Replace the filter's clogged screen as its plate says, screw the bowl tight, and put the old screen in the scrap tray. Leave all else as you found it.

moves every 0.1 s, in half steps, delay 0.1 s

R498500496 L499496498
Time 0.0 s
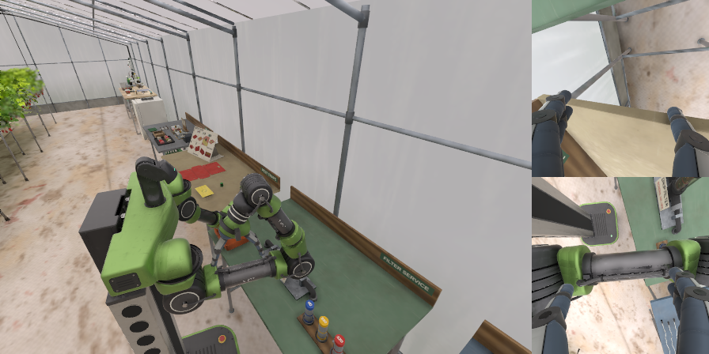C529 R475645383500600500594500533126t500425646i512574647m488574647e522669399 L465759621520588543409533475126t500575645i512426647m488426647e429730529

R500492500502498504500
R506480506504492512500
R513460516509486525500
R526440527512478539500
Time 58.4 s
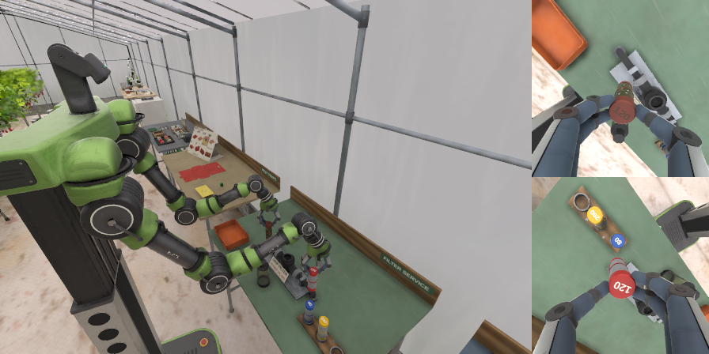C529 R542701417491600499401491507026t500479645i512523646m488521646e453665384 L496702491493600500598507481025t500526644i512484646m488483646e404671476

R450498633501474502500 L391512585501474502500
R450500633501474502500 L390512583500472500500
R453504629501474502500 L390514583501472502500
R453510622501474502500 L392516582501472502500
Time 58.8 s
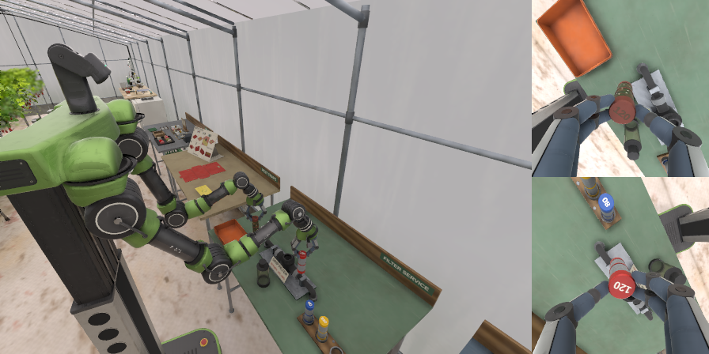C529 R535701439490599498401490492026t500479645i512523646m488521646e451663392 L479704505493600499600507497025t500526644i512484646m488483646e390675476

R454520615501476502500 L394524581501474502500
R458528608501478502500t500526489i500476490 L396532577501474502500
R462536599501480502500t500524490i500477491m500480492 L397542575500474500500
R467536588501482502500t500526489i500476490m500478491 L399550574500474500500
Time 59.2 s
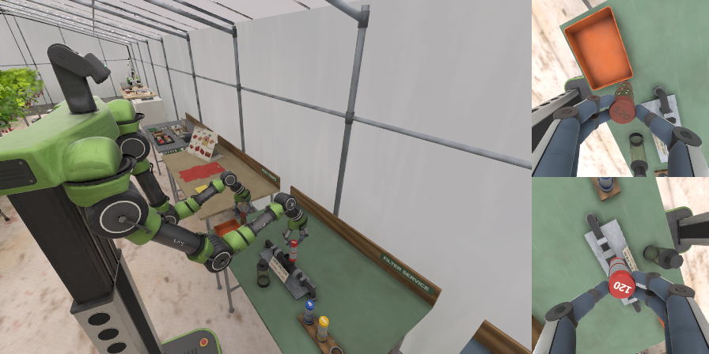C529 R528705459489599496403489479026t500479645i512523646m488521646e451660400 L461709519493600498599507512025t500526644i512484646m488483646e379677474

R473530569500484500500t500530487i500473489m500476490 L406552570503476501500
R479522550t500533484i500471487m500473488 L414548564503478501500
R486514530500494500500t500532484 L430540551503482501500
Rt500527489i500475490m500478491 L447528537501488502500
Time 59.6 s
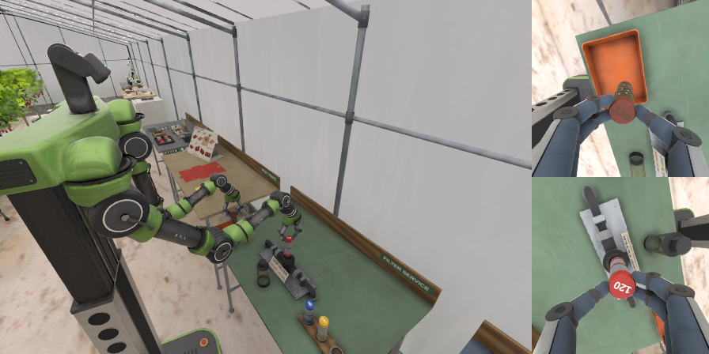C529 R523710470489599495405488471025t500479645i512523646m488521646e451657407 L446717531493600497596507526025t500526644i512484646m488483646e371678471

Rt500524490i500477491m500480492 L468516521501492502500
L482508509
R498498496 L492502502
hold
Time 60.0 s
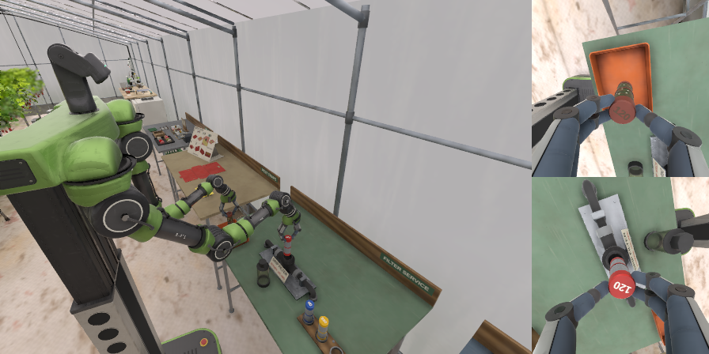C529 R523710472489599495405488470026t500479645i512523646m488521646e451656408 L441721535493600497595508530025t500526644i512484646m488483646e369678469

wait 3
L500498496
R500498496 L502498495
L502498495
R499498494
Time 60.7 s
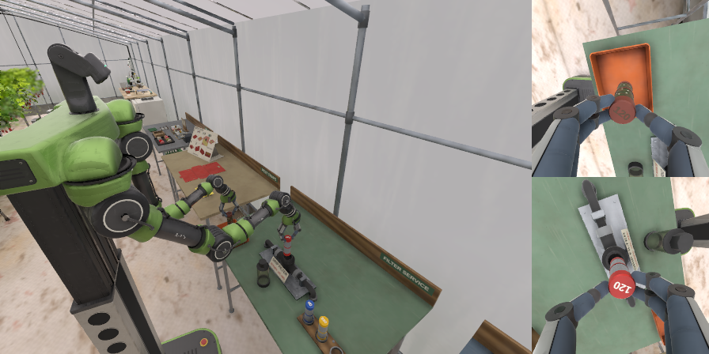C529 R523710472489599495405488470026t500479645i512523646m488521646e451656408 L441721535493600497595508530025t500526644i512484646m488483646e369678469

hold
hold
hold
R501502497502500499500
R500506496501500497500
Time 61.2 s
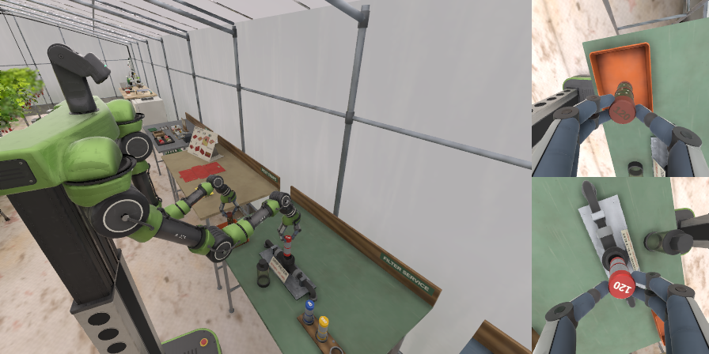C529 R523710471489599495405488470026t500479645i512523646m488521646e451657408 L441721535493600497595508530025t500526644i512484646m488483646e369678469

R499512494502500495500
R497516495
R498518496
R498518496
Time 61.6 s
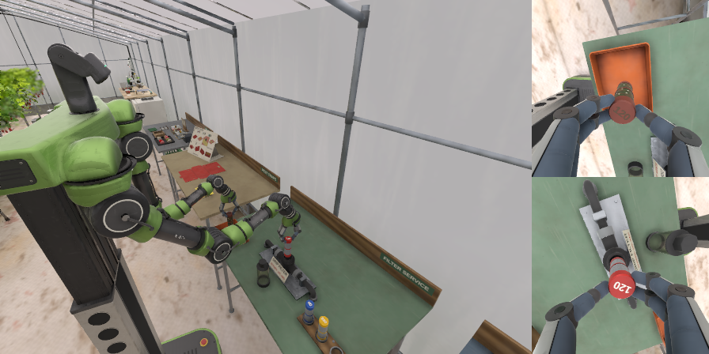C529 R523712471491600496405490470026t500479645i512523646m488521646e450657407 L441721535493600497595508530025t500526644i512484646m488483646e369678469

R498518496
R498516496
R498518496
R498520496
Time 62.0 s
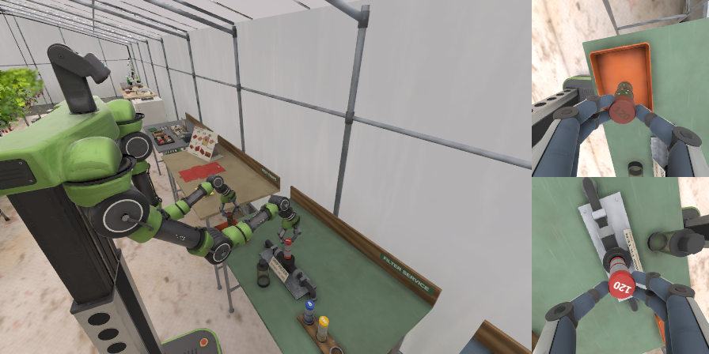C529 R523715471491600496405491470026t500479645i512523646m488521646e450658407 L441721535493600497595508530025t500526644i512484646m488483646e369678469

R498520496
R498526496t500528488i500474489m500477491
R498526496t500531485i500472488m500475489
R498526496t500534482i500469486m500472487
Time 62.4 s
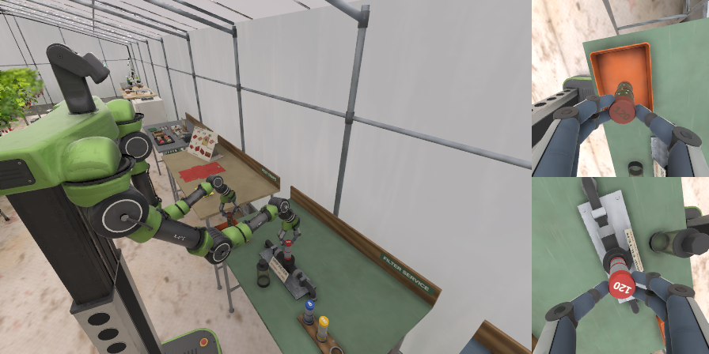C529 R523718471492600496405491470026t500479645i512523646m488521646e450657407 L441720534493600497595508530025t500526644i512484646m488483646e369678469

hold
R497516495500500500500t500534483 Lt500466484i500530484
hold
hold
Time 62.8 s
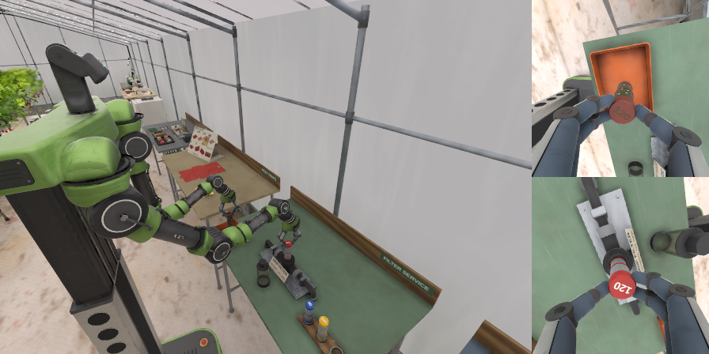C529 R523719471492600496405491470025t500480644i512523646m488521645e450657407 L441720534493600497595508530025t500526644i512484646m488483646e369678469

R497518495
R497520495
Rt500535480i500471488m500473489
hold
R497512495
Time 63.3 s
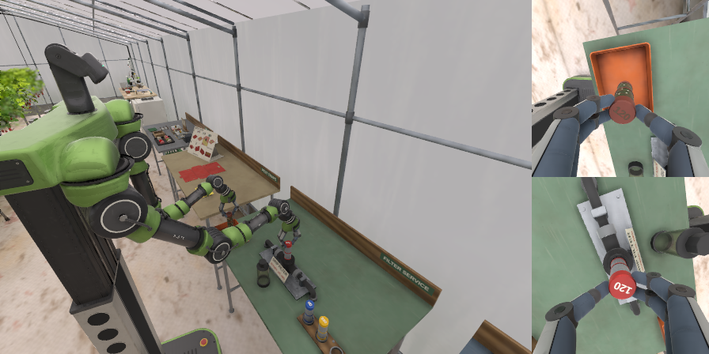C529 R524719471492600496405491470025t500480644i512523646m488521645e450657407 L441720534493600497595508530025t500526644i512484646m488483646e369678469

R495504496
R495498496
R496492497
hold
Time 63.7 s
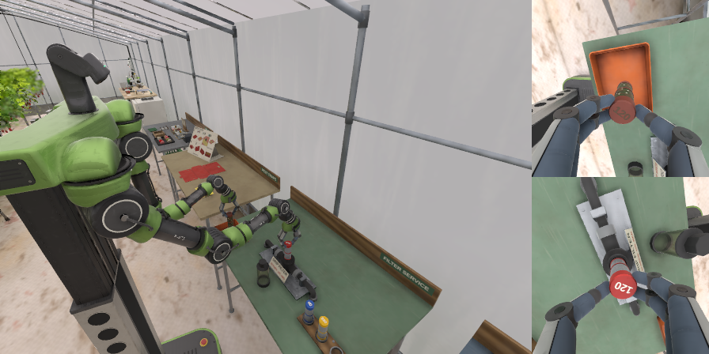C529 R524719471491600496405491470025t500480644i512524646m488521646e450657407 L441721535493600497595508530025t500526644i512484646m488483646e369678469

R496492497
Rt500530485i500474490m500476490
Rt500528486i500475491m500477491
Rt500531484i500472490m500474490
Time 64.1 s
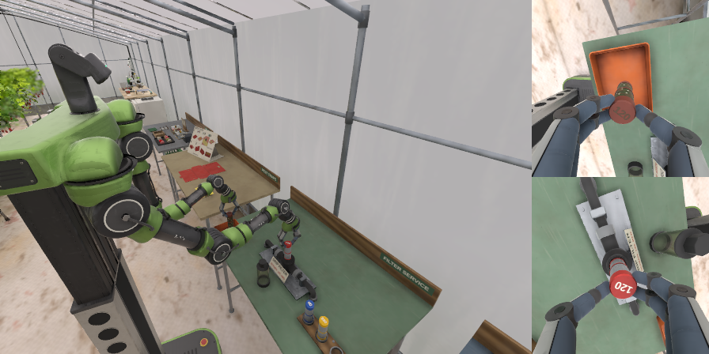C529 R523719471492600496405491470025t500480644i512524646m488521646e450658406 L441721535493600497595508530025t500526644i512484646m488483646e369678469

Rt500534481i500470488m500472488
R498498496
hold
Ri500469487
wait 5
Rt500525488i500478492m500479492
R499496498t500508497i500493498m500494498
R499494498t500499500i500501500m500501500
Rt500498500i500502500m500502500
R499494498t500497500i500503500m500503500
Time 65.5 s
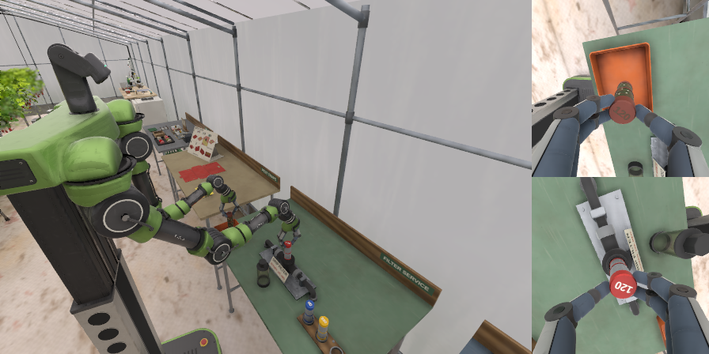C529 R523719471492600496405491470028t500479644i512525646m488523646e450658406 L441721535493600497595508530025t500526644i512484646m488483646e369678469

Rt500495500i500504500m500504500
Rt500485501i500513500m500514500
Rt500478501i500520500m500521500
Rt500476501i500520500m500522500
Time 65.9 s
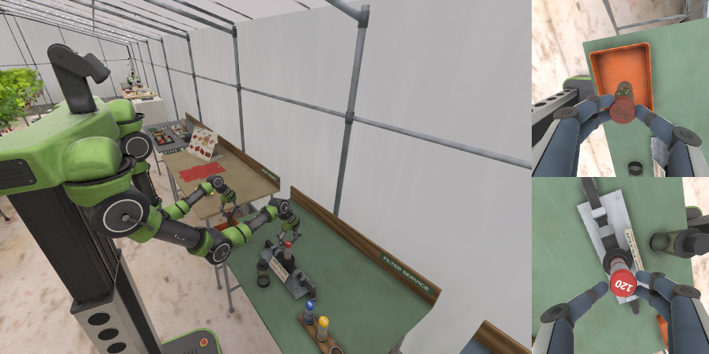C529 R523718471492600496405491470039t500473644i512530647m488528646e450658407 L441721535493600497595508530025t500526644i512484646m488483646e369678469

Ri500513500
hold
hold
hold
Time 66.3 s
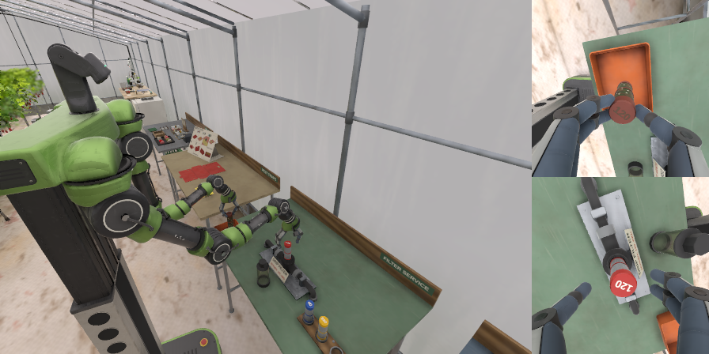C529 R523718471492600496405491470082t500450645i512549647m488549646e450658407 L441721535493600497595508530025t500526644i512484646m488483646e369678469

R498498496
R498496496
R498488496
R498478496
R494460494
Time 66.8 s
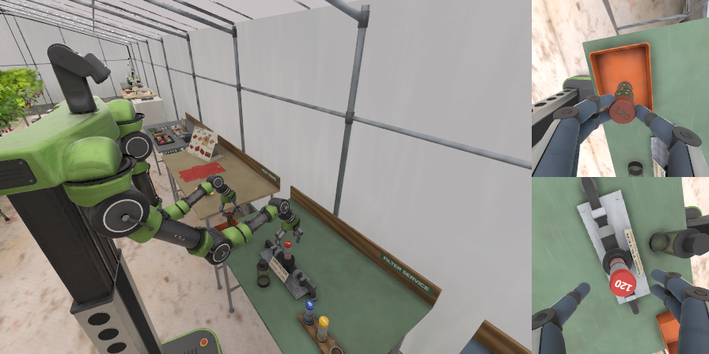C529 R523718471492600496405491470083t500449645i512550647m488550646e450658406 L441721535493600497595508530025t500526644i512484646m488483646e369678469

R485448490
R463450477
R439462462501498502500
R415484446499496503500
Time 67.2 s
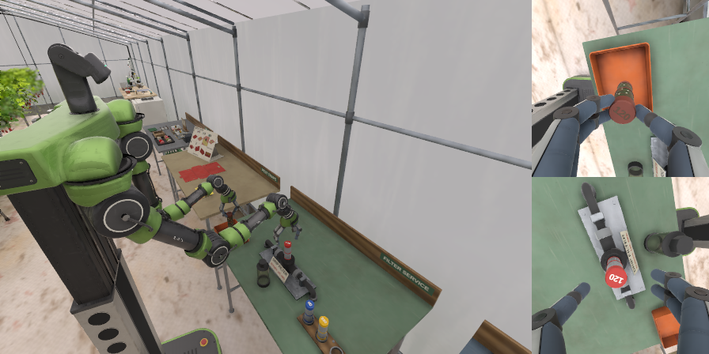C529 R520710469492600496405491470083t500449645i512550647m488550646e448660405 L441721535493600497595508530025t500526644i512484646m488483646e369678469

R400502435500494504500
R394522432500494504500
R397536433500494504500
R407546440500494504500
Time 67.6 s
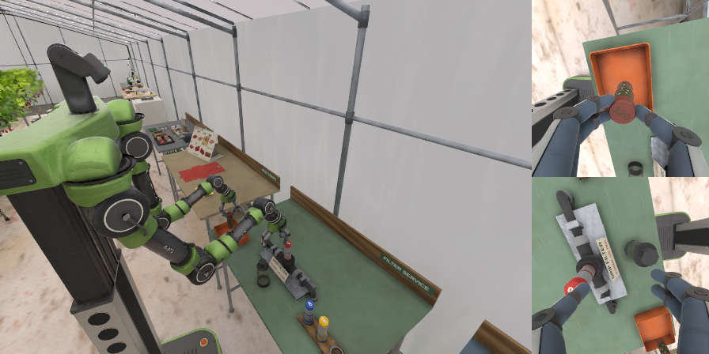C529 R504711459491599496406490467083t500449645i512550647m488550646e436669395 L441720534493600497595508530025t500526644i512484646m488483646e369678469

R425548452
R448542466
R472530481
R488516490
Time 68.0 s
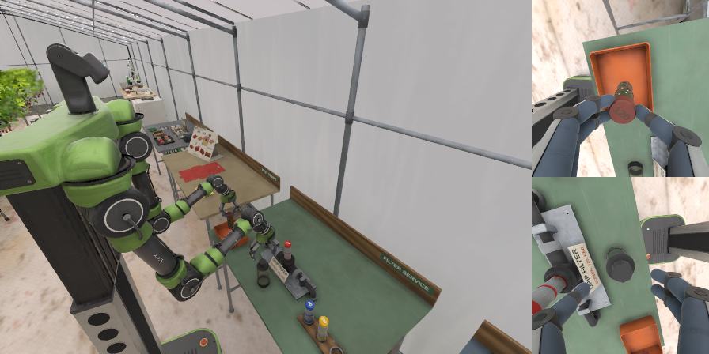C529 R492718452489599496407488465083t500449645i512550647m488550646e426674385 L441720534493600497595508530025t500526644i512484646m488483646e369678469

R495508496
hold
hold
hold
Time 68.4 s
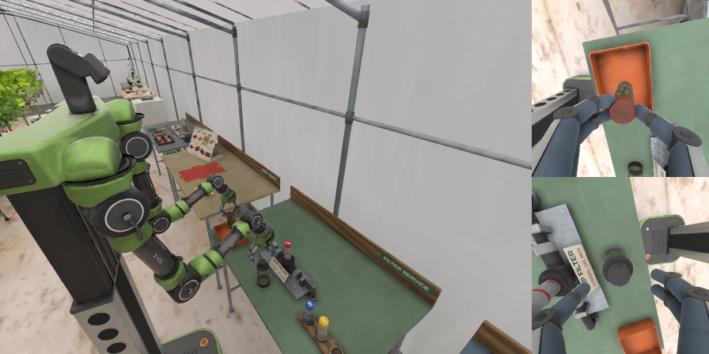C529 R492720451489599496407488465083t500449645i512550647m488550646e424675383 L441721535493600497595508530025t500526644i512484646m488483646e369678469

hold
hold
R499498498
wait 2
R499508498498500505500t500503500i500497500m500497500
R498520496497500511500t500508500i500495500m500494500
R498542496494500519500t500502500i500498500m500497500
R500558496492500523500
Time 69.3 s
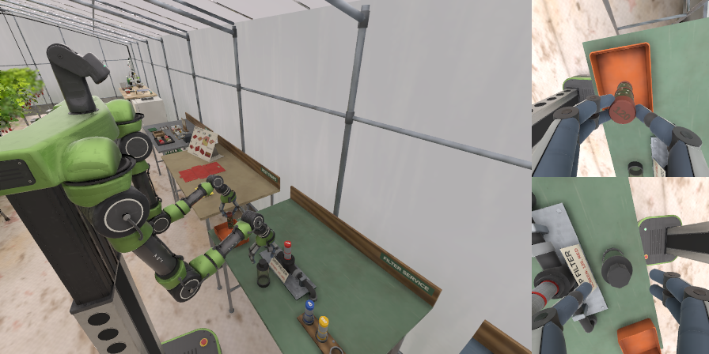C529 R491722451485599494408484465076t500454645i512547647m488547646e425674384 L441720534493600497595508530025t500526644i512484646m488483646e369678469

R500568496492500520500
R500572496494500514500m500501500 Lt500466485i500531483
R498564496497500508500
R496554497
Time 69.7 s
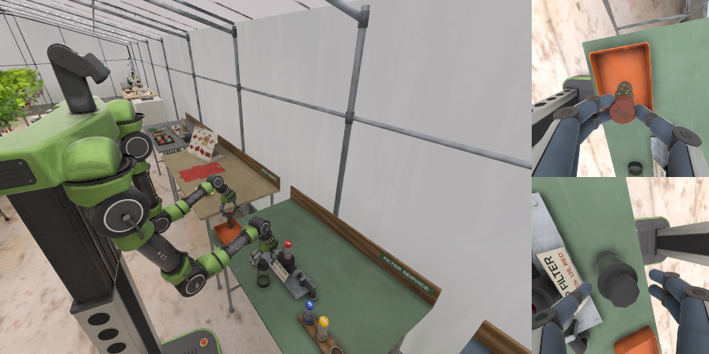C529 R491733451475596490410473466078t500452645i512547647m488546646e429673387 L441721535493600497595508530025t500526644i512484646m488483646e369678469

R496536497
R498524496
R499512498
hold
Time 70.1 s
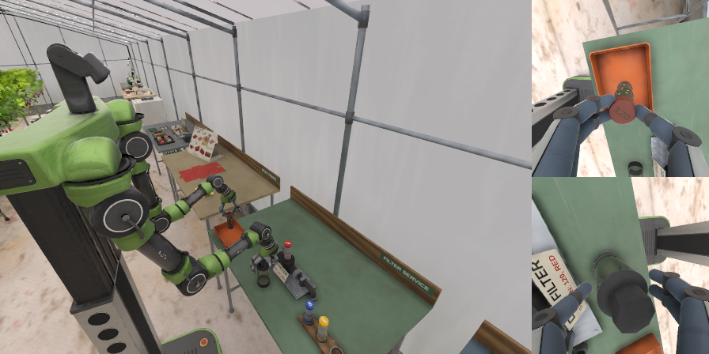C529 R491740450473596490410472466078t500452645i512547647m488547646e430672388 L441720534493600497595508530025t500526644i512484646m488483646e369678469

hold
hold
Rt500505500i500496500m500495500
hold
Rt500505500i500495500m500495500
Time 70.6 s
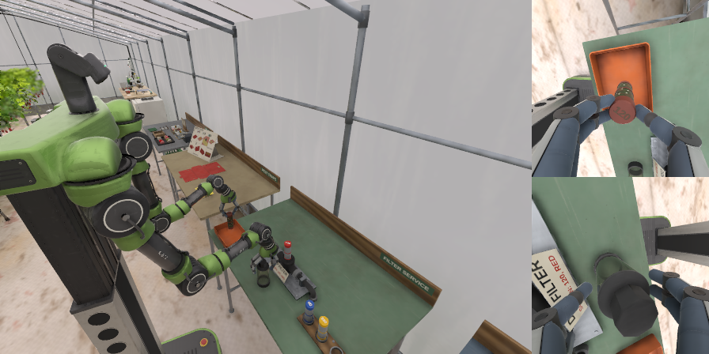C529 R491740451474596490410472466075t500454645i512546647m488545646e430672388 L441721535493600497595508530025t500526644i512484646m488483646e369678469

Rt500505500i500495500m500495500
Rt500505500i500495500m500495500
Rt500505500i500495500m500495500
Rt500501500i500495500m500495500
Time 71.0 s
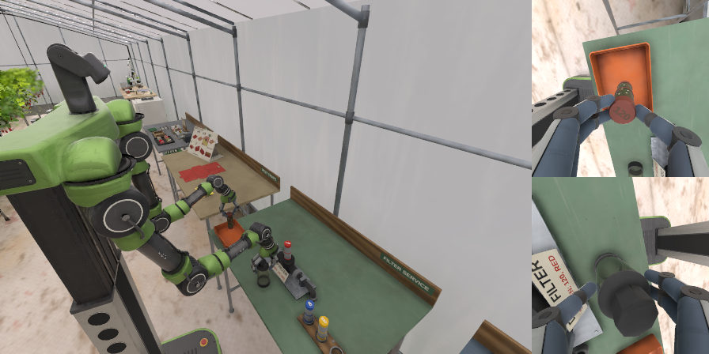C529 R491740450474596490410472466063t500459645i512540647m488539646e430672388 L441721535493600497595508530025t500526644i512484646m488483646e369678469

Rt500499500i500495500m500495500
Ri500495500m500495500
Ri500495500m500495500
Ri500495500m500495500
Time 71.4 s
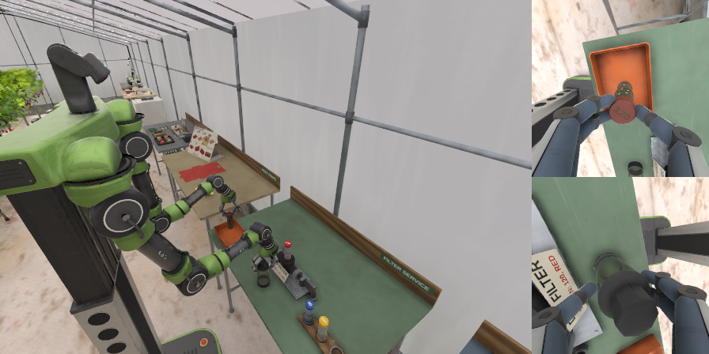C529 R491740450474596490410472466059t500459645i512535647m488535646e430672388 L441721535493600497595508530025t500526644i512484646m488483646e369678469

Ri500499500m500500501
Rt500516498i500490498m500490498
Rt500532492i500479494m500479494
R499498498t500542485i500469490m500470490
R499492498t500539486m500470490
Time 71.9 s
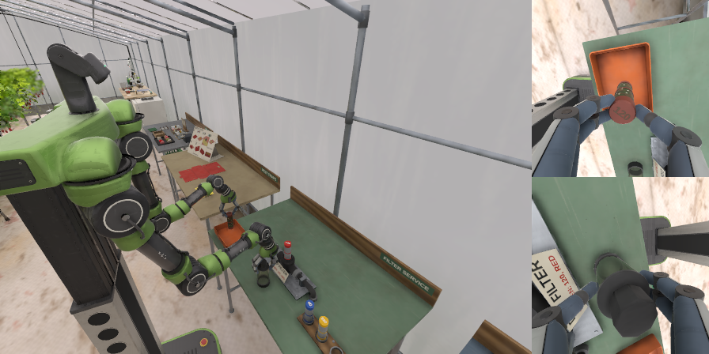C529 R491740450474596490410472466054t500462645i512533646m488532646e430672388 L441721535493600497595508530025t500526644i512484646m488483646e369678469

R499484498t500540485i500467489m500468489
R499464498
R499444498
R499416498
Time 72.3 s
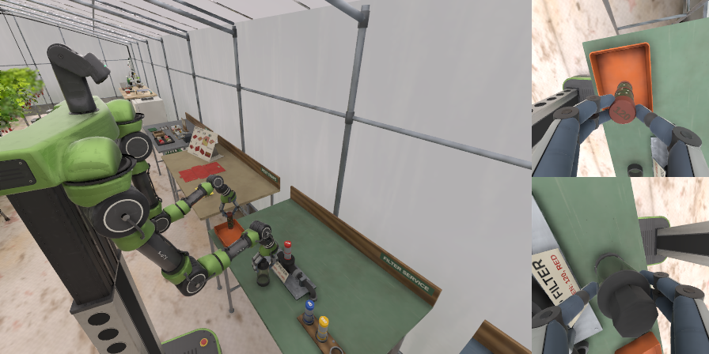C529 R491737451474596490410472466053t500463644i512533646m488532646e430673388 L441721535493600497595508530025t500526644i512484646m488483646e369678469

R499394498
R499378498
R503370501
R512370505
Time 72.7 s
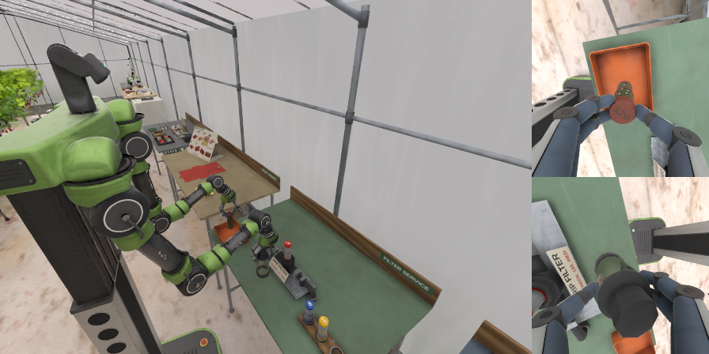C529 R491720451474596490410472466053t500463644i512533646m488532646e430673388 L441721534493600497595508530025t500526644i512484646m488483646e369678469

R524372515498498501500
R539380522498496501500
R554388533500494500500
R566406540500494500500
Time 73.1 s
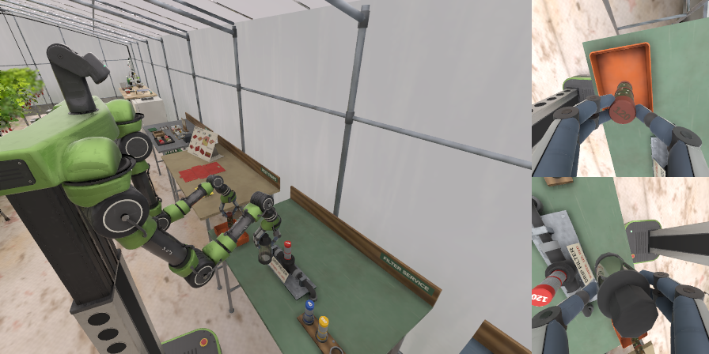C529 R496699453474596490411472465053t500463644i512533646m488532646e436669393 L441721534493600497595508530025t500526644i512484646m488483646e369678469

R576426546500492500500
R583454551500492500500
R587476554502492499500
R585494550502492499500
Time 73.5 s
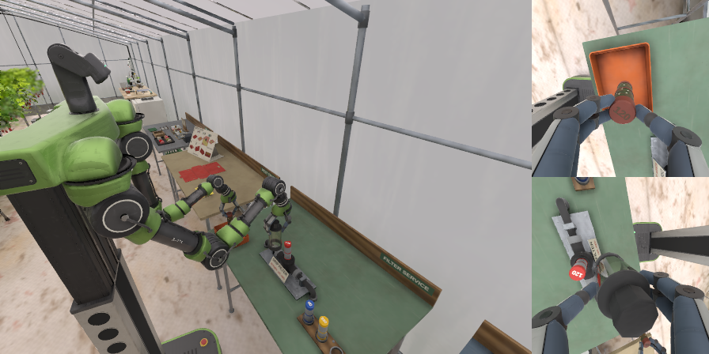C529 R509688461474596488412472461053t500463644i512533646m488532646e447661403 L441721535493600497595508530025t500526644i512484646m488483646e369678469

R578502545501494497500
R559506534501494497500
R540506524
R520502512
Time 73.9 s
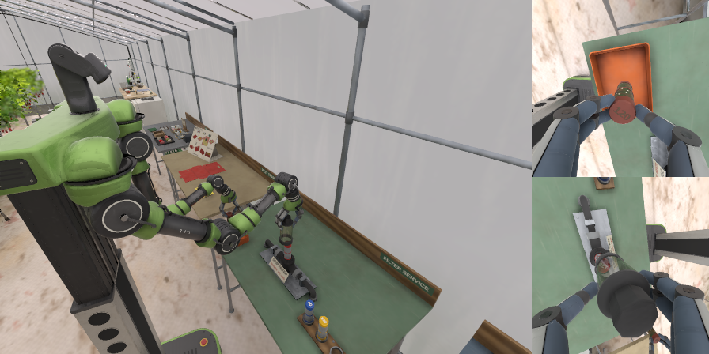C529 R521689469475596487414472458053t500463644i512533646m488532646e457651411 L441721535493600497595508530025t500526644i512484646m488483646e369678469

hold
hold
hold
R499502498502500499500
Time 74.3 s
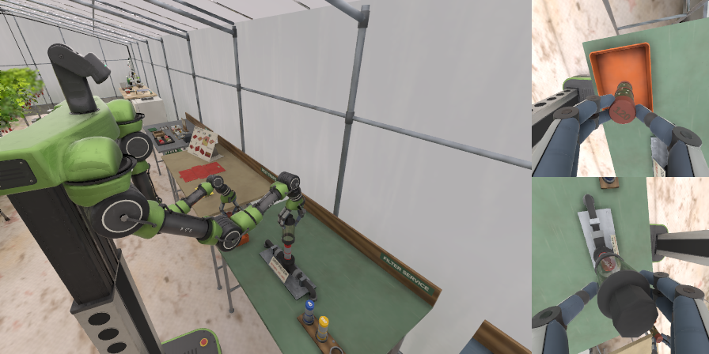C529 R523689470476596488414473457053t500463644i512533646m488532646e459648412 L441721535493600497595508530025t500526644i512484646m488483646e369678469

R499506498
R499516498
R496528497
R496548497
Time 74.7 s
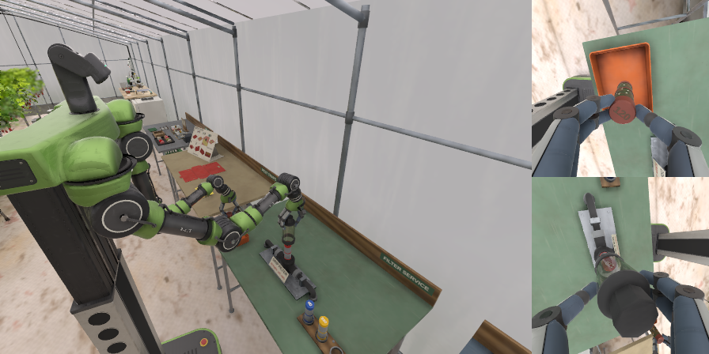C529 R523691470476596488414473457053t500463644i512533646m488532646e459649412 L441721535493600497595508530025t500526644i512484646m488483646e369678469

R496566497
R498580496
R498586496
R498586496
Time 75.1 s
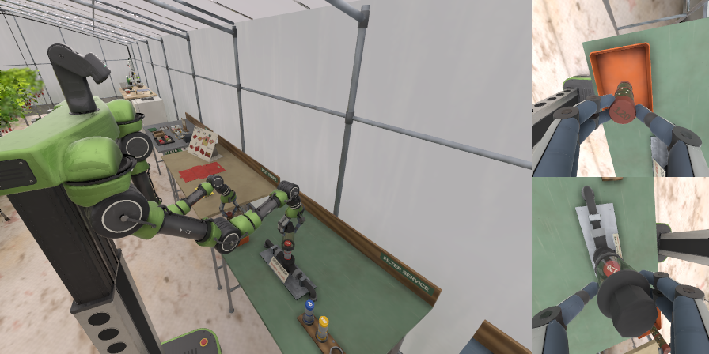C529 R523702470476596488414473457053t500463644i512533646m488532646e458650411 L441721535493600497595508530025t500526644i512484646m488483646e369678469

R498580496
R498562496
R498542496
R498528496
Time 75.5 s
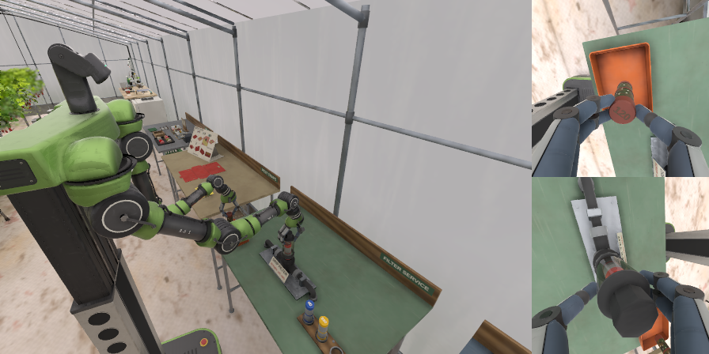C529 R523715470476596488414473457053t500463644i512533646m488532646e457650411 L441721535493600497595508530025t500526644i512484646m488483646e369678469

R498520496
R499516498
R499512498
hold
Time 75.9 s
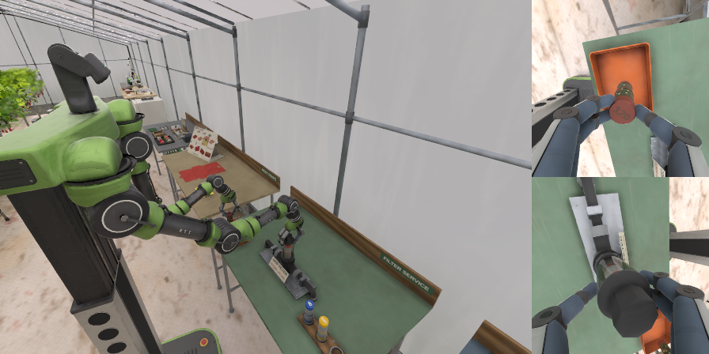C529 R523719470476596488414473457053t500463644i512533646m488532646e458650411 L441721535493600497595508530025t500526644i512484646m488483646e369678469

hold
hold
hold
R499498498500520500500
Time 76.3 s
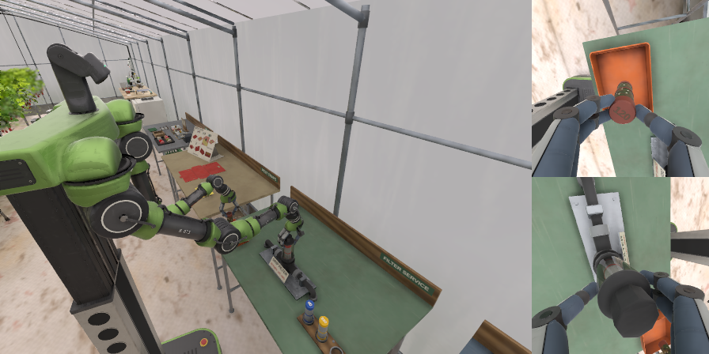C529 R523719470476596488414473457053t500463644i512533646m488532646e458650411 L441720534493600497595508530025t500526644i512484646m488483646e369678469

R498498496500544500500
R499500494500580500500
R499500494500612500500
R498500492500632500500
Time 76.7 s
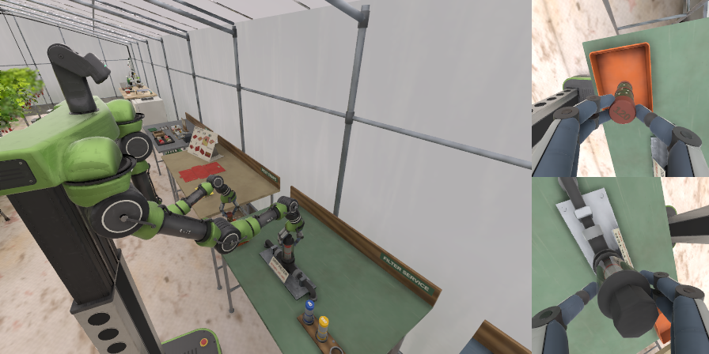C529 R523719470474596495405473482053t500463644i512533646m488532646e458650411 L441721535493600497595508530025t500526644i512484646m488483646e369678469

R496500493500642500500
R496500493500644500500
R496500493500646500500
R494500494500646500500
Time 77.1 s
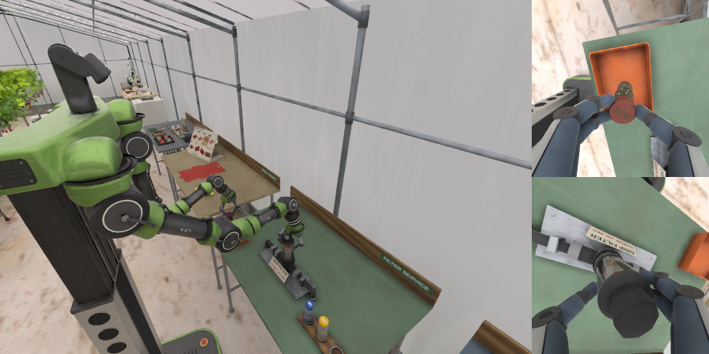C529 R523719470479596516421473556053t500463644i512533646m488532646e458649412 L441721535493600497595508530025t500526644i512484646m488483646e369678469

R493500495500644500500
R493500495500644500500
R493500495501644502500
R492500497501644502500t500539487
